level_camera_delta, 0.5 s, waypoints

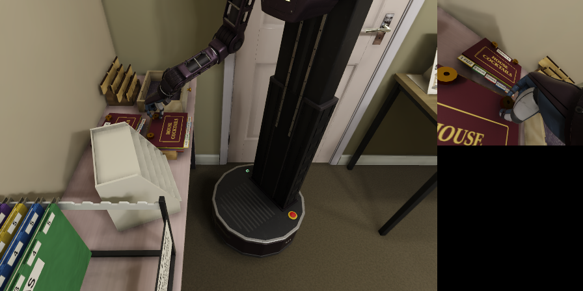R -236 648 816, 0 100 0, -97 0 24, 16, tips 12 19 104, 14 59 105, 5 37 60, -8 34 53, -18 32 48. Base. Camera 1466, 2 70 71, 100 -3 0

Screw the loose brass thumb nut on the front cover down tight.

R501500500499390500492t501505500i499496499m500500503r500500502l500500502 B500500500
